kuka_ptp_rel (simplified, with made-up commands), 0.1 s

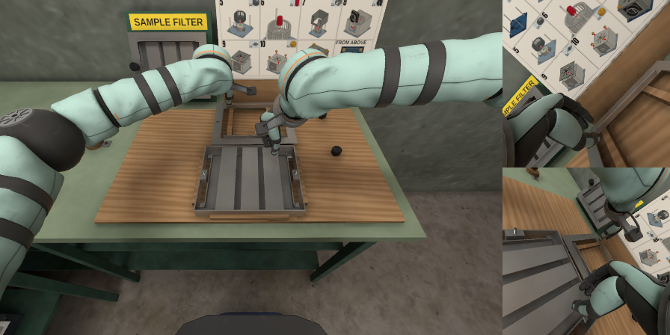R joints 112 53 -89 110 98 -74 86, 514 -46 81, -14 -5 -99, 92 36 -15, 18, tips 13 24 105, 17 54 105, 3 55 105. L joints 92 36 -67 74 64 -79 88, 711 63 72, 21 -1 -98, -98 -2 -21, 18, tips 13 -24 105, 18 -54 105, 3 -55 106. Torso joints 176. Base. Head 0 40. Camera 188 0 424, 61 0 -79, 0 -100 0

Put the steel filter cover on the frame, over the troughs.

R: PTP_REL {A1 0.19, A2 -1.23, A3 -0.89, A4 -4.84, A5 1.81, A6 -1.39, A7 1.73}
R: GRIP(17.4)
L: PTP_REL {A1 0.00, A2 -0.79, A3 0.01, A4 -2.07, A5 -0.40, A6 1.34, A7 -1.37}
L: GRIP(17.8)
